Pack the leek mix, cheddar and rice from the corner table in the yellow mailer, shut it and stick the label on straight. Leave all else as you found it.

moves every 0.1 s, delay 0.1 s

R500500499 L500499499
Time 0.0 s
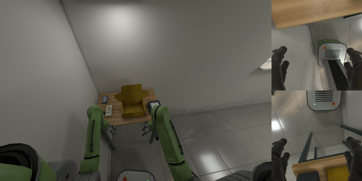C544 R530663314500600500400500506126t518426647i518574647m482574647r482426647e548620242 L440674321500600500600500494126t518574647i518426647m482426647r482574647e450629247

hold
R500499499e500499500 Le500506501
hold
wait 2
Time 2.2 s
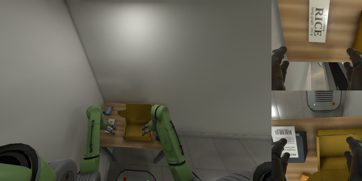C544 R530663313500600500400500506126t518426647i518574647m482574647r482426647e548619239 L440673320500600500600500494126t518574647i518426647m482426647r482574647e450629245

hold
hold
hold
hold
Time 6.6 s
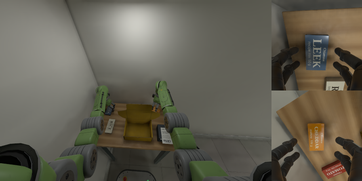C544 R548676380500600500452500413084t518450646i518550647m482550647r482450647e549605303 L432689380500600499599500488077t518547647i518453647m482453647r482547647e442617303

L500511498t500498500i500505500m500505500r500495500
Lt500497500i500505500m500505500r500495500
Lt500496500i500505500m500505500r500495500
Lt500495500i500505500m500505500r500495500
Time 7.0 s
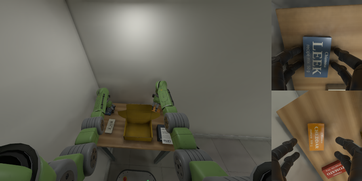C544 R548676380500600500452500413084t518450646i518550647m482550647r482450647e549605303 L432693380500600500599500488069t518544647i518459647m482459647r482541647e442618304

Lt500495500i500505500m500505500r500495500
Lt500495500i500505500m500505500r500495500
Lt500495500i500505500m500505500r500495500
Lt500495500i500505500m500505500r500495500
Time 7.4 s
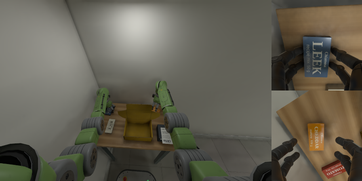C544 R548676381500600500452500413084t518450646i518550647m482550647r482450647e548605303 L432693380500600500599500488058t518538647i518464647m482464647r482536647e442618304

Lt500495500i500505500m500505500r500499500
Lt500499500i500500499m500500499
Lt500493499i500512498m500512498r500488498
Lt500484497i500523494m500523494r500475494
Lt500478494i500532490m500532490r500467489
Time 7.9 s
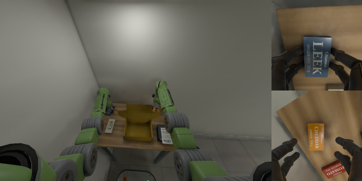C544 R548676381500600500452500413084t518450646i518550647m482550647r482450647e549605303 L432693380500600500599500488051t518534647i518467647m482467647r482534647e442618304

hold
hold
Lr500470490
L501498498
L501497498
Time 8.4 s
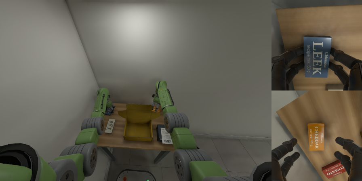C544 R548676380500600500452500413084t518450646i518550647m482550647r482450647e549605303 L432693380500600500599500488049t518533646i518468646m482468646r482533646e442618303

hold
hold
hold
L501489496
L502479492501500500500
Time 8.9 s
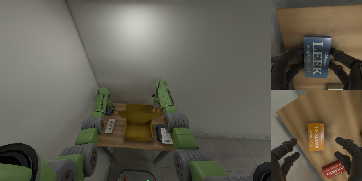C544 R548676381500600500452500413084t518450646i518550647m482550647r482450647e548605303 L432693380500600500599500488049t518533646i518468646m482468646r482533646e442618303

L505474482503500501500
L508474470504502501500
L511475460506510502500
L512476455507519504500
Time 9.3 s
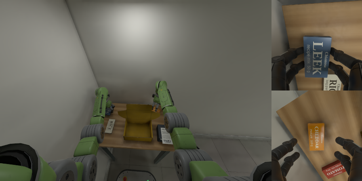C544 R548676380500600500452500413084t518450646i518550647m482550647r482450647e549605302 L434683372499600505599502486049t518533646i518468646m482468646r482533646e444623292

L513479455507527506500
L513482459507532507500
L513485461506535509500
L514486463504537510500
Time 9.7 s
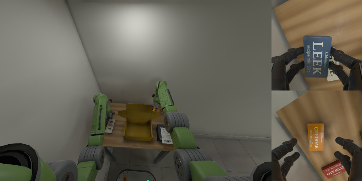C544 R548675381500600500452500413084t518450646i518550647m482550647r482450647e548605303 L438675357495599517590511457049t518533646i518468646m482468646r482533646e448631269

L516487465502538510500
L518488465501539511500
L520490467499540512500
L523492470497541512500
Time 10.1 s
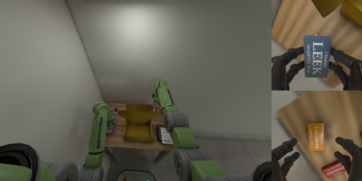C544 R548676381500600500452500413084t518450646i518550647m482550647r482450647e548605303 L446668340493596527544528415049t518533646i518468646m482468646r482533646e450634250

L527494475495541511500
L531497479493541510500
L533499484492540509500
L535500488491540508500
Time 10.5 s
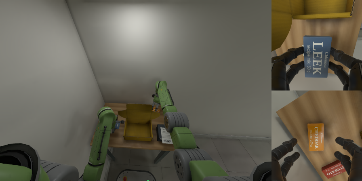C544 R548675381500600500452500413084t518450646i518550647m482550647r482450647e548605304 L457665329493596526482524405049t518533646i518468646m482468646r482532646e450634242

L537500492490541506500
L538499496490540505500
L539499499490539503500
L540499501490539502500
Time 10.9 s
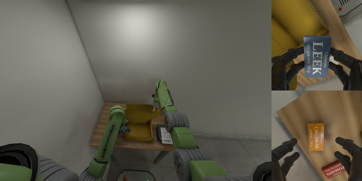C544 R548676381500600500452500413084t518450646i518550647m482550647r482450647e548605304 L471666325495598518434510426049t518533646i518468646m482468646r482532646e451632247

L542499503491537501500e515486528
Re500502501 L543499504492535499500e517484527
L541499504494530499500
Re500504501 L537500504496524499500e517490521
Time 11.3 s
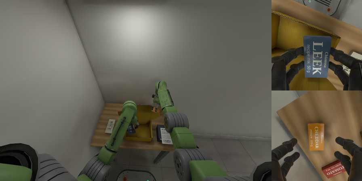C544 R548677381500600500452500413084t518450646i518550647m482550647r482450647e548607303 L489667326498600505404499473049t518533646i518468646m482468646r482532646e458628259

L526501503498515498500
L514504501499507499500
L506504500500503499500
hold
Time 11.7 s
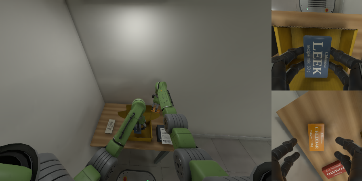C544 R547678381500600500452500413084t518450646i518550647m482550647r482450647e548608303 L503669328499600499400499505049t518533646i518468646m482468646r482532646e463626265

hold
hold
hold
hold
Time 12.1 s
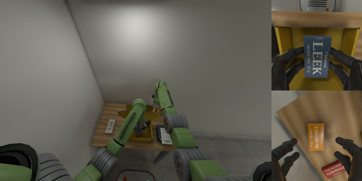C544 R548677381500600500452500413084t518450646i518550647m482550647r482450647e548608303 L504669328500600500400500505049t518533646i518468646m482468646r482532646e463626265

L499500499
hold
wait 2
L499512499500499500500
L499526498
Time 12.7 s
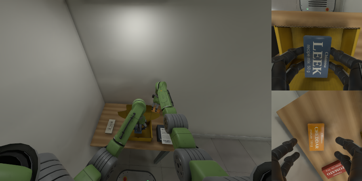C544 R548677381500600500452500413084t518450646i518550647m482550647r482450647e548608303 L504669328500600500400500505049t518533646i518468646m482468646r482532646e463626265

L499534498
L500535499501500500500
L499534499
L500529499
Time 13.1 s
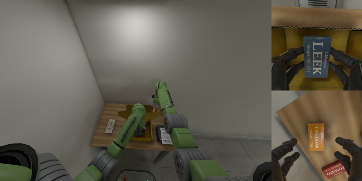C544 R548677381500600500452500413084t518450646i518550647m482550647r482450647e548608303 L503683328500600499400500505049t518533646i518468646m482468646r482532646e462632264

L500523499
L500516499
L499508499
hold
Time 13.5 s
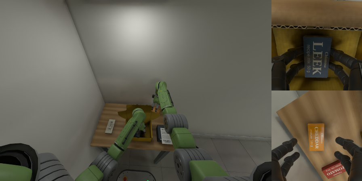C544 R548677381500600500452500413084t518450646i518550647m482550647r482450647e548608303 L504694328500600500400500504049t518533646i518468646m482468646r482532646e462635263

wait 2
Lt500490498i500516497m500516497r500484497
Lt500501500i500501500m500501500r500499500
Li500499500m500499500r500501500
Lt500501500i500499500m500499500r500501500
Lt500501500i500499500m500499500r500501500
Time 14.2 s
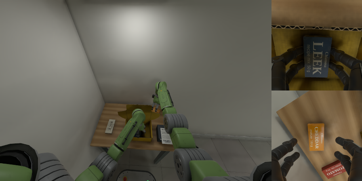C544 R548677381500600500452500413084t518450646i518550647m482550647r482450647e548608303 L503694328500600500400500505052t518535647i518466647m482466647r482534647e462636263

Lt500502500i500498500m500498500r500502500
Lt500508500i500491500m500492500r500508500
Li500492500
Lt500504500i500495500r500505500
